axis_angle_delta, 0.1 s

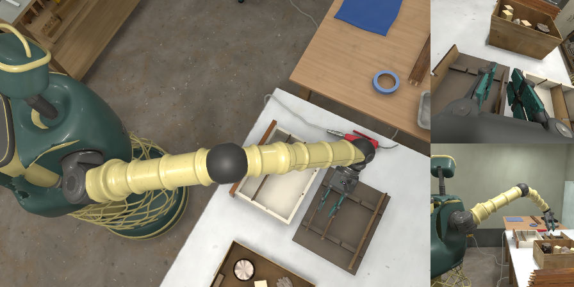R 814 -529 946, -61 -51 -60, -65 76 2, 32. Base. Camera 509 -656 2260, 1 35 -94, 95 -30 -11

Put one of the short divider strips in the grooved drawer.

position: 1.7 -3.4 -1.3; rotation: -0.62 -0.22 0.75 0.6
base: 0.0 0.0 0.0
